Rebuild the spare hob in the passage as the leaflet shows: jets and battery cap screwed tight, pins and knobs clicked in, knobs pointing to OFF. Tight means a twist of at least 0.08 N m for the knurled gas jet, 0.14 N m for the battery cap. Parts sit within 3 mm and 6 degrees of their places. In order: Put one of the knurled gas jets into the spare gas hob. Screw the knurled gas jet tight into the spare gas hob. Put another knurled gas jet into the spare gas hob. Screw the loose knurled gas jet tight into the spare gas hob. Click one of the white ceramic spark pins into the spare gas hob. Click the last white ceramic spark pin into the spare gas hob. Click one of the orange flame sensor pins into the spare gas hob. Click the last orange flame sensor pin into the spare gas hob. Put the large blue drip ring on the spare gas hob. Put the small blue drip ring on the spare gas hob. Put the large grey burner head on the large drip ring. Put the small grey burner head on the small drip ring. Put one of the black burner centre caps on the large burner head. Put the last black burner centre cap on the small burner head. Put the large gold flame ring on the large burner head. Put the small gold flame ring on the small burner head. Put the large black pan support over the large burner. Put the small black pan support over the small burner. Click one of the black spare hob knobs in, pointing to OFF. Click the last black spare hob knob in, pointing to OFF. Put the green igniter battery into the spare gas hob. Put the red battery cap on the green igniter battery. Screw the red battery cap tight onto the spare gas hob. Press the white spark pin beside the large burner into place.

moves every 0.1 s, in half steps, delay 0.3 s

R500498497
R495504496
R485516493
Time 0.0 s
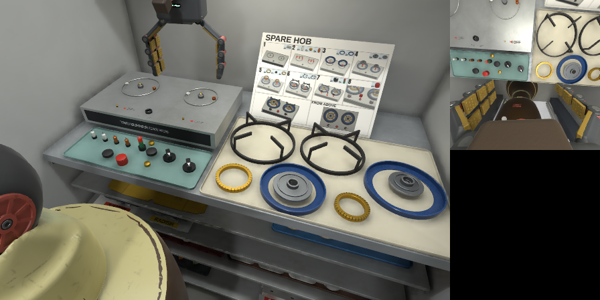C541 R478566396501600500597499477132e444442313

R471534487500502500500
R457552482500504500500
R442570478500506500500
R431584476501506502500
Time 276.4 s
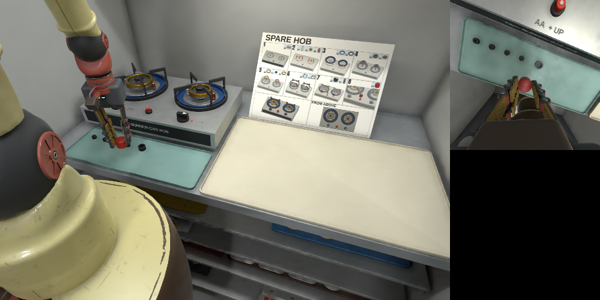C541 R421619409500600500599500512030e428461355

R512476531500440500500
R512476531501440502500
R514476532501438502500
R514478529502438499500
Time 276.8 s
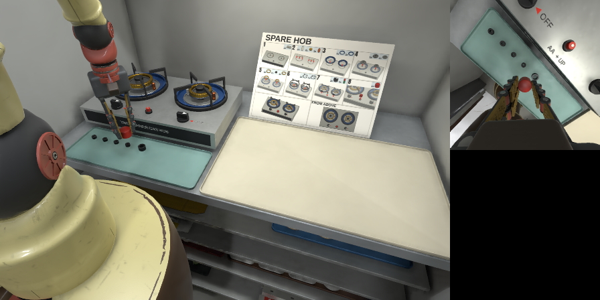C541 R423615416500600500585500553030e429460356

R512476531502440499500
R512478531501440502500
R512478531501440502500
R512482531500440500500
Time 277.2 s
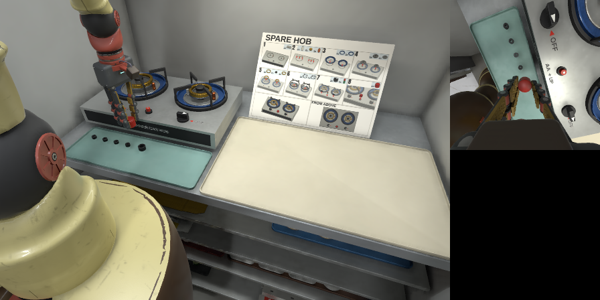C541 R426610423500600500553500585030e431460357

R512482531502440499500
R512484531502440499500
R512490531501440502500
R512494531501438502500
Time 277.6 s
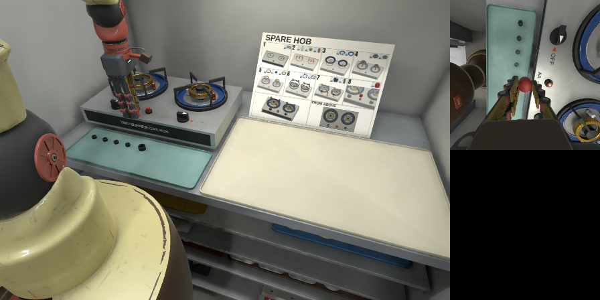C541 R428607430500600500511500599030e432460359

R514496532503438500500
R514496529502442499500
R509496523500454500500
R506498515500466500500
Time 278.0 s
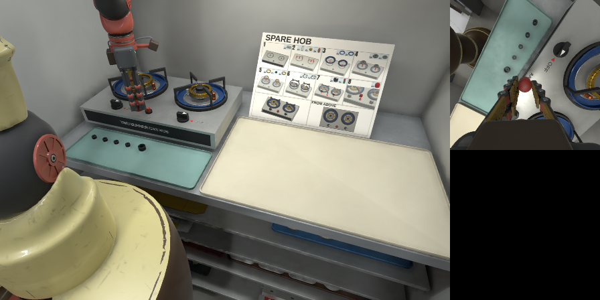C541 R431605438500600500462500592030e433462364

R505498506503482500500
R503496500503494500500
R502496496
R502496496500500500500
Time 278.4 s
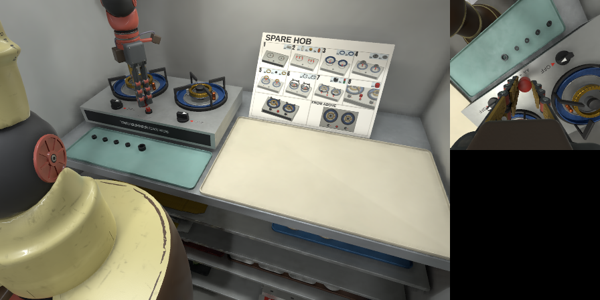C541 R432605443500600500435500576030e434464366

hold
hold
hold
hold
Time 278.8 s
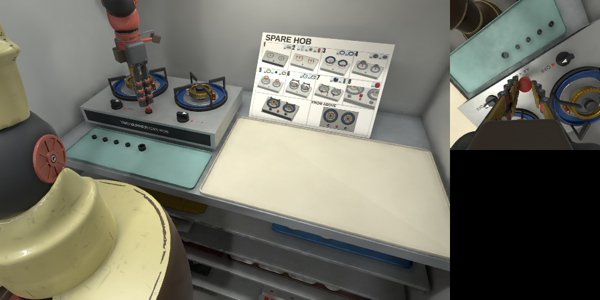C541 R433605443500600500434500575030e434463366

hold
R505504506
R509512513
R509516513498500501500
R506514505
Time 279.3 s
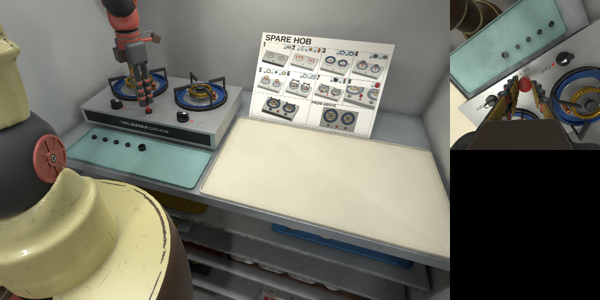C541 R433605443500600500434500576030e434464367

R504510499
R502508496
R502508496
R500508497
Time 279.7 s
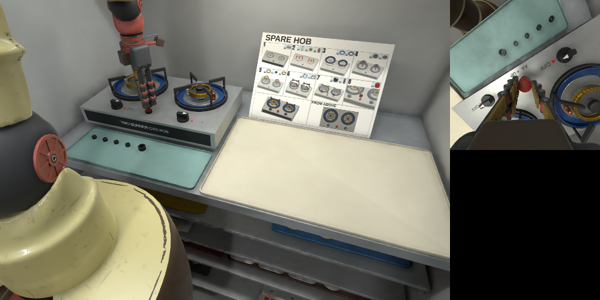C541 R434609446500600499434500576030e435467370

R502508499
R502508499
R502508499
R500506497
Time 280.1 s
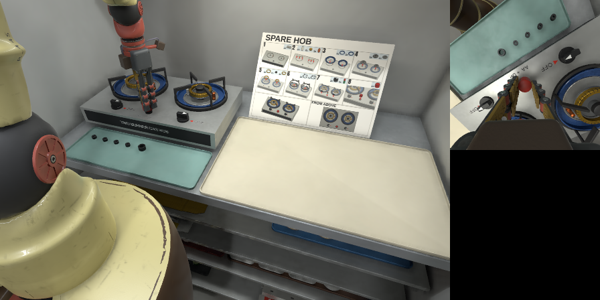C541 R434611445500600500434500576030e435467371

R500502497
hold
hold
R500500497500546500500
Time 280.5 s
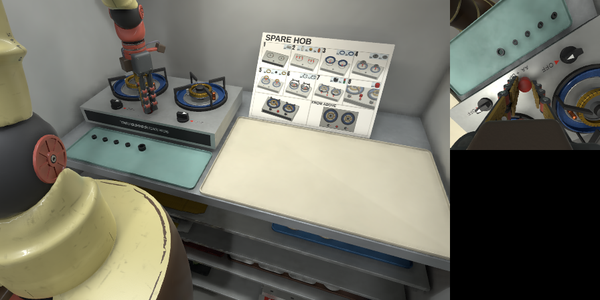C541 R434613445500600500434500576030e435469372

R500500497499594498500
R500500497499616498500
R500500497499618498500
R500500497499618498500
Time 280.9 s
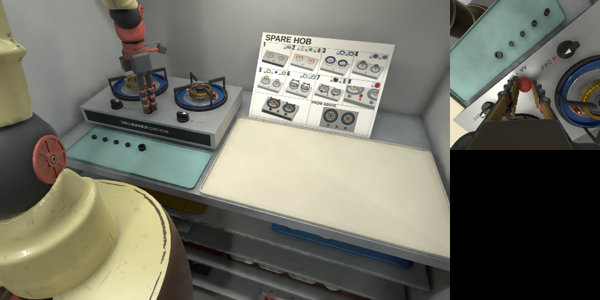C541 R434613445500600500452500588030e435469372

R500500497497618500500
R499500498498618501500
R499500498498618501500
R499500498498618501500
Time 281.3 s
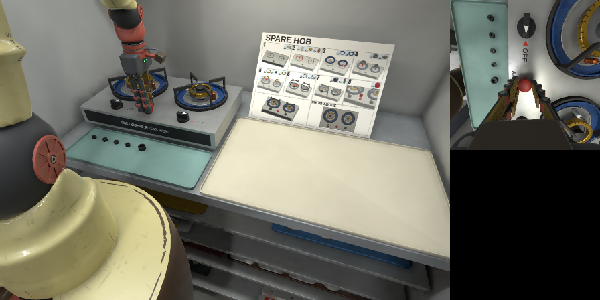C541 R434613445500600500535500594030e435468372

R499500498498620501500
R499500498498620501500
R500500500498618501500
R500500500500618500500
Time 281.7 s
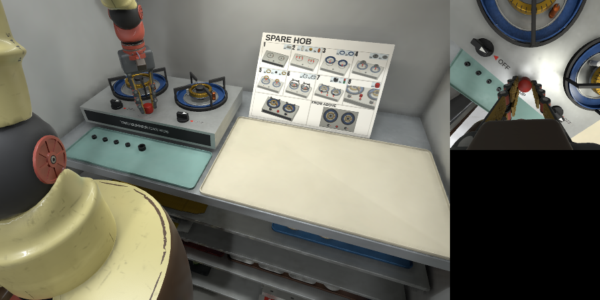C541 R434613445500600500597500525030e434468372

R500500500500618500500
R500500500500618500500
R500500500500618500500
R500500500500620500500
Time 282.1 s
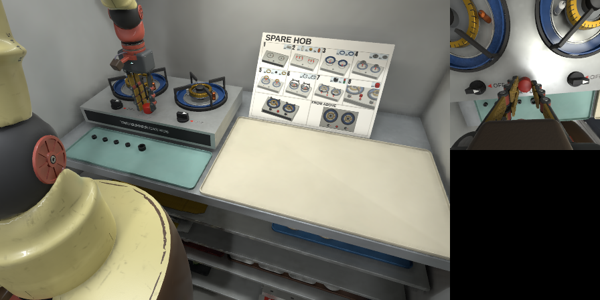C541 R434613445500600500582500443030e434469373

R502500499499620498500
R502500499499618498500
R502500499499618498500
R500500497500618500500
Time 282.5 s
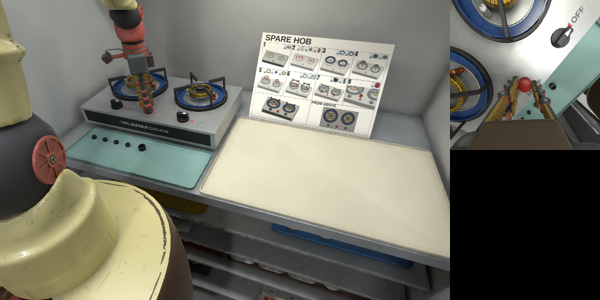C541 R434613445500600500510500401030e435469373

R500500497500618500500
R500500497500618500500
R500500497499610498510
R500500497499572498500
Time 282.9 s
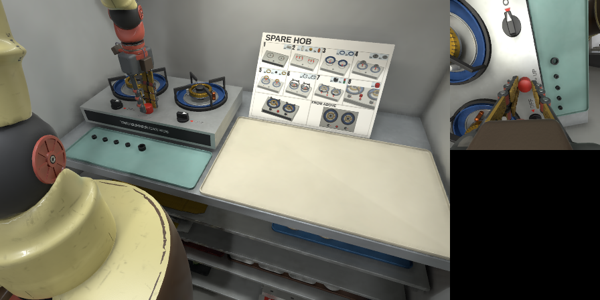C541 R434613445500600500440500420030e435468372

hold
R500500497500506500500
hold
R502496496
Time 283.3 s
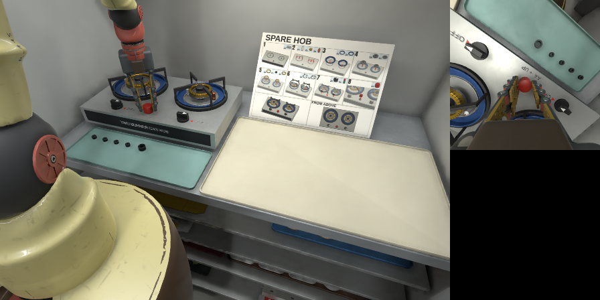C541 R434614445500600500404500471032e434469373

hold
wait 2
R500496497501454502500
R500496497501408502500
R502496496501388502500
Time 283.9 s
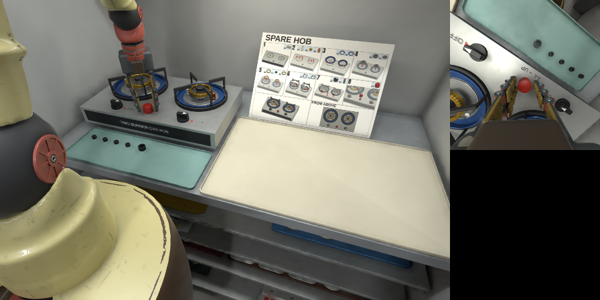C541 R434614445500600500404500471040e434469373

R503496498500386500500
R502496499500386500500
R502496499501386502500
R500496497501386502500
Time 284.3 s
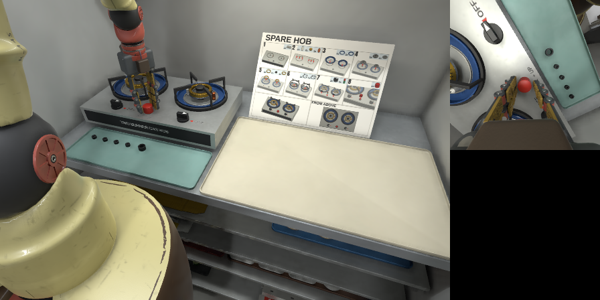C541 R434614445500600500440500420040e434469372

R502496496501386502500
R502496496500386500500
R502496499500388500500
R502496499501388502500
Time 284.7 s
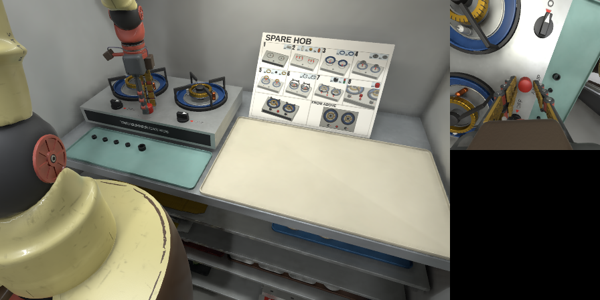C541 R434614445500600500508500400040e434468372

R502496499501386502500
R502496496501386502500
R500496497501386502500
R500496497500386500500
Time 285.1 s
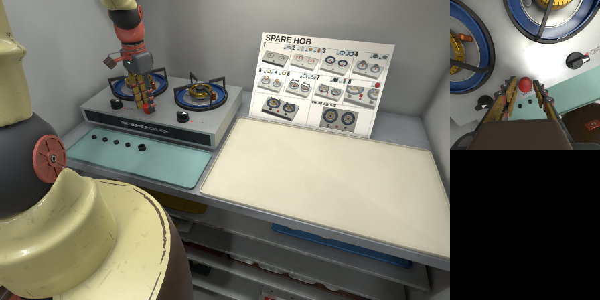C541 R434613445500600500579500439040e434469372

R502496499500386500500
R502496499501388502500
R502496499501388502500
R503496498501386502500
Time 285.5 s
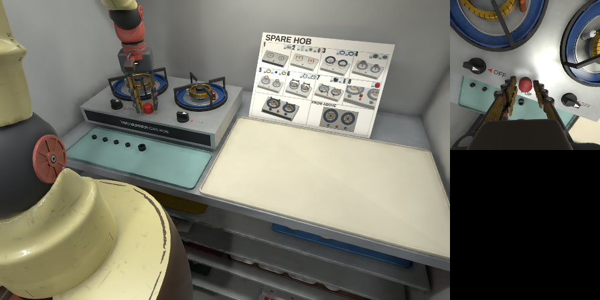C541 R434613445500600499596500528040e434469372

R500496497501386502500
R500496497501386502500
R500496497503386500500
R502496499503388500500
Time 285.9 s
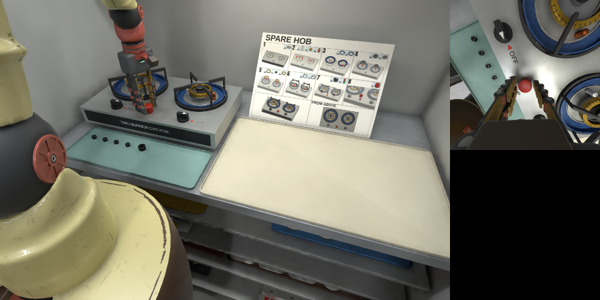C541 R434613445500600499553501585040e435469372

R502496499501394502481
R502496499500432500500
hold
hold
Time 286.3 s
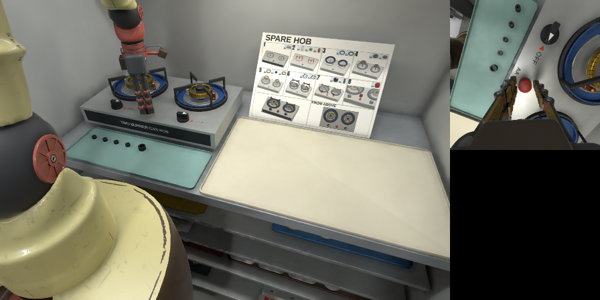C541 R434613445500600500464500593040e434468372

R502496496501500502500
R500496497
hold
hold
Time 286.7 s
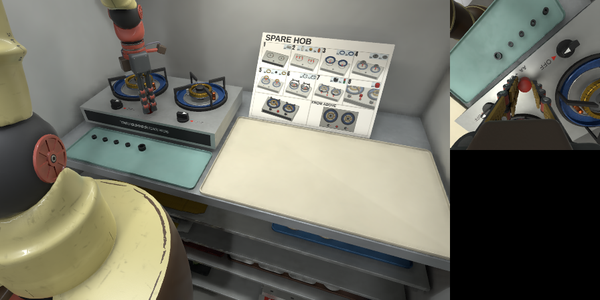C541 R434613445500600500446501584031e434468372

hold
hold
R500498497500546500500
R500498497500592500500
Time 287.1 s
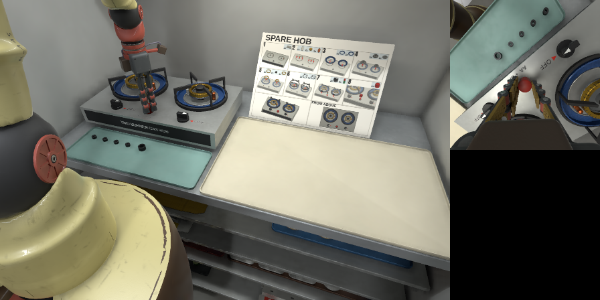C541 R434613445500600500446500584030e434468372

R500498497500612500500
R500498497499614498500
R500498497499616498500
R500498497500616500500
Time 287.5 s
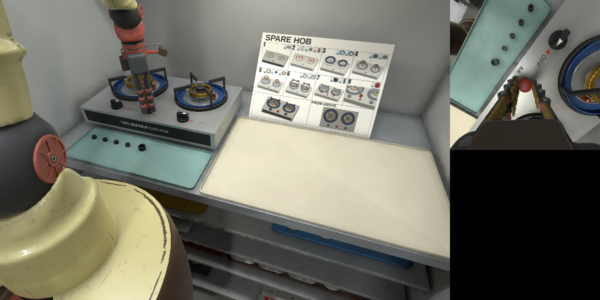C541 R434613445500600500475500597030e434468372

R500498497498614501500
R500498497498614501500
R500498497500614500500
R500498497500614500500
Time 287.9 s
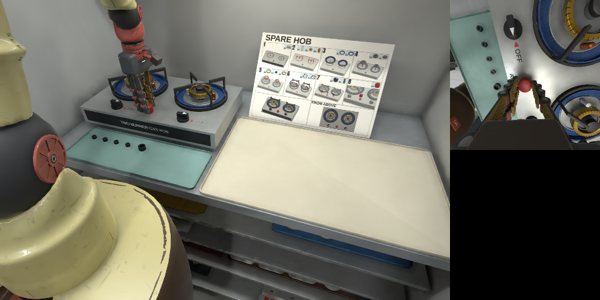C541 R434613445500600500555500583030e434468372

R500498497498614501500
R500498497498614501500
R500498497499614498500
R500498497499614498500
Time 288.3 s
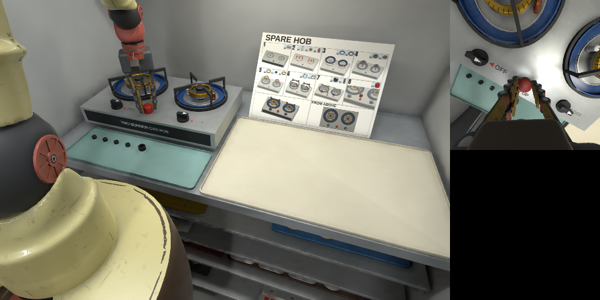C541 R434613445500600500600500505030e435468372

R500498497500614500500
R500498497500612500500
R500498497497612500500
R500498497497614500500
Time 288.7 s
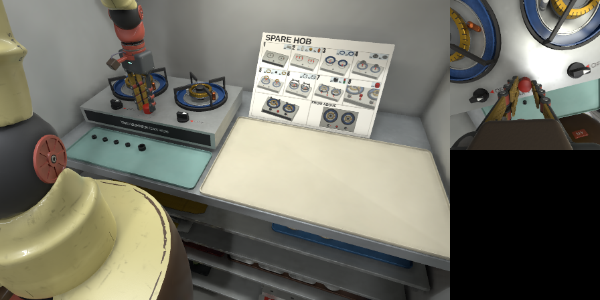C541 R434613445500600500578500437030e434468372

R500498497497614500500
R500498497499614498500
R500498497497614500500
R500498497498614501500
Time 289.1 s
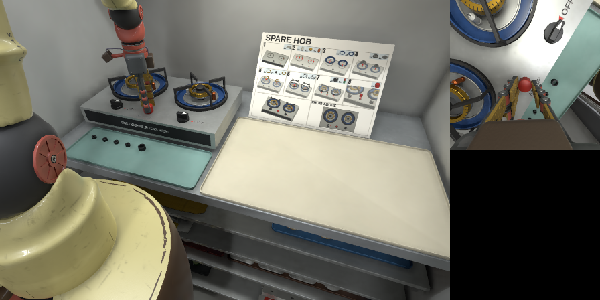C541 R434613445500600500496500400030e435468372

R500498497498614501500
R500498497498606501510
R500498497498568501500
R500498497498526501500
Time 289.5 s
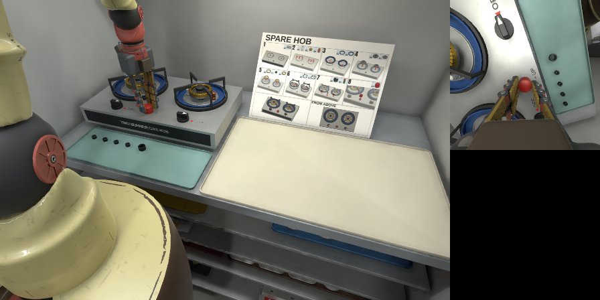C541 R434613445500600500430500428030e434468372

hold
hold
hold
hold
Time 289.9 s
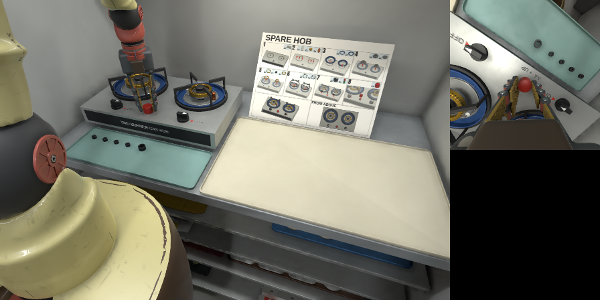C541 R434613445500600500404500472030e434468372

hold
R500496497500454500500
R500496497500408500500
R502496499501388502500
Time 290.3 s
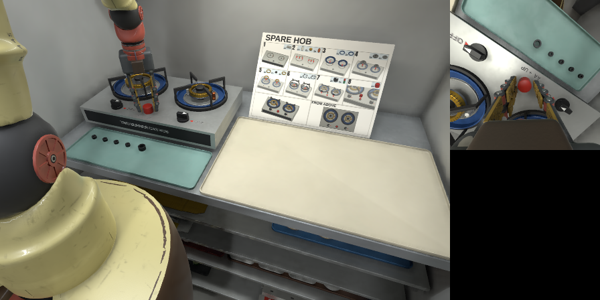C541 R434614445500600500404500471040e435468373

R502496499501386502500
R503496498501386502500
R502496496501388502500
R500496497501388502500
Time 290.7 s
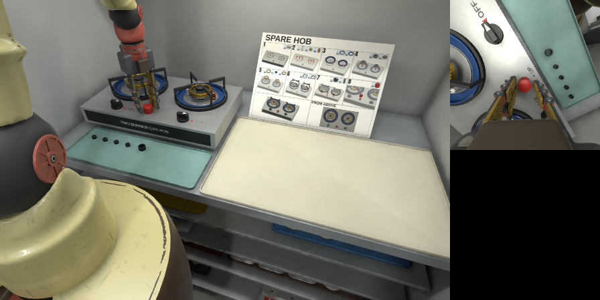C541 R434614445500600499440499420040e435469373

R500498497501386502500
R502498499501386502500
R503496498501388502500
R502496499501388502500
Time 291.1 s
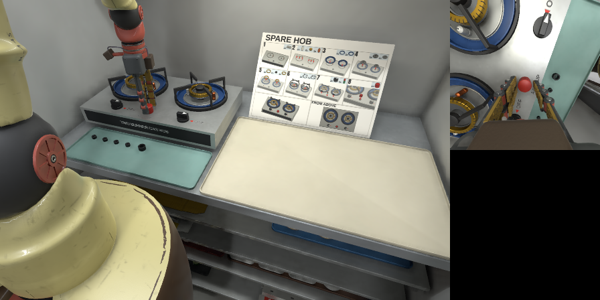C541 R434613445500600500518500402040e434468372

R500496497501386502500
R500498497502386499500
R502496499503388500500
R500496497501388502500
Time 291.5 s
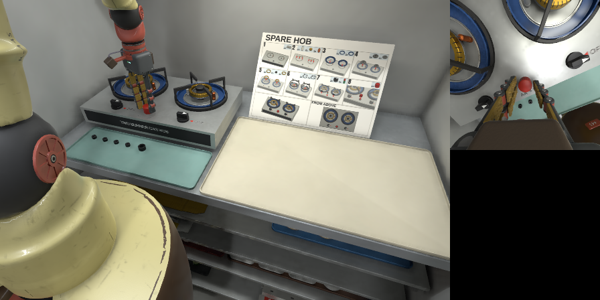C541 R434613445499600500579500438040e435469372

R503496498500386500500
R503496498500386500500
R502496499501386502500
R500496497501388502500
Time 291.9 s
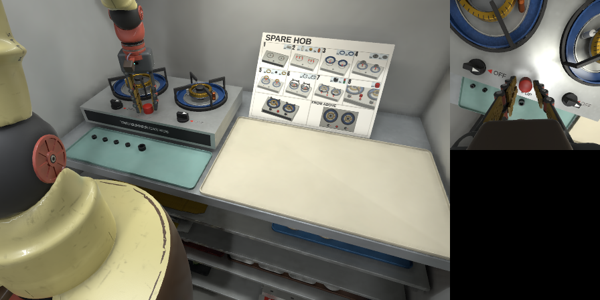C541 R434613445500600500599500516040e435469372

R500498497501388502500
R500498497501386502500
R502496499501386502500
R502496499503388500500
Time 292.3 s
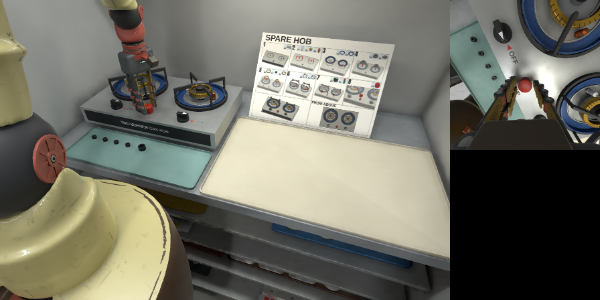C541 R434613445500600499554501584040e435469372

R502496499503396500481
R502496496500432500500
R502496496500474500500
hold
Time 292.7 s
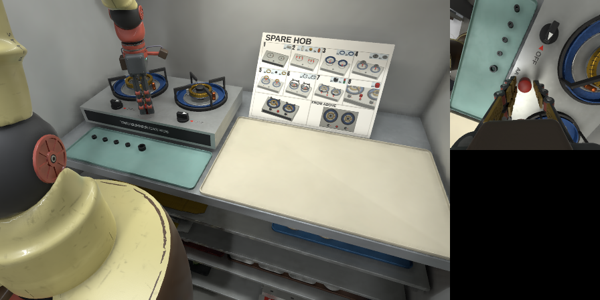C541 R434614445500600500465500594040e434469372

hold
hold
hold
hold
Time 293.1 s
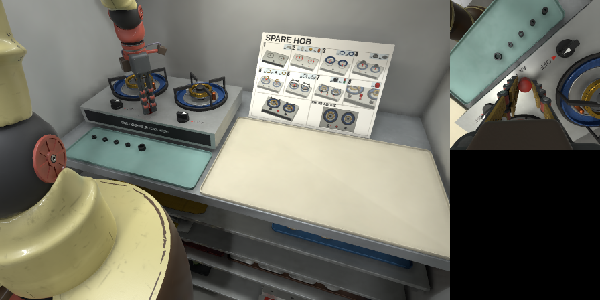C541 R434613445500600500447500585031e434469372

hold
hold
R500496497500546500500
R500496497500592500500
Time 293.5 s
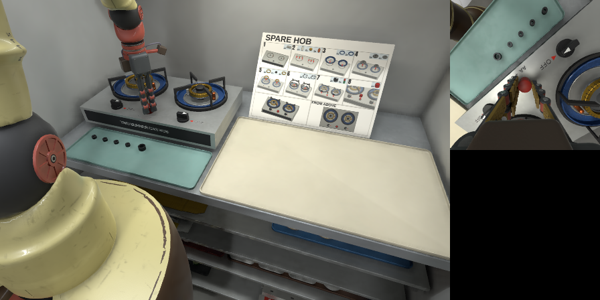C541 R434613445500600500447500585030e434469372

R500496497499612498500
R500496497497612500500
R500496497498614501500
R500496497498614501500
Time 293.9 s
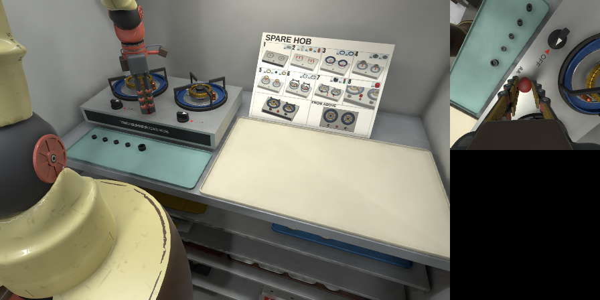C541 R434614445500600500487500599030e434469372

R500496497497614500500
R500496497497612500500
R500496497498612501500
R499496496498614501500
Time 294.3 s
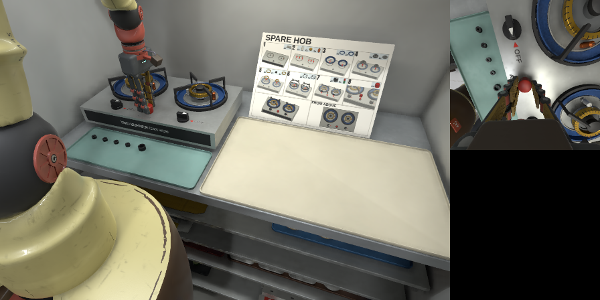C541 R434614445500600500556500583030e434468372

R499496496498614501500
R499496496498614501500
R499496496498614501500
R499496496500614500500
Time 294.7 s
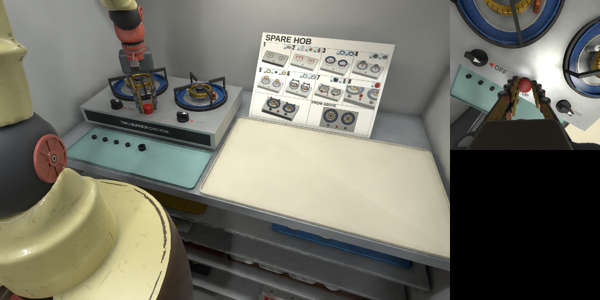C541 R434614445500600500599500515030e434469372

R499496496500614500500
R499496498498614501500
R499496498498614501500
R499496498500612500500
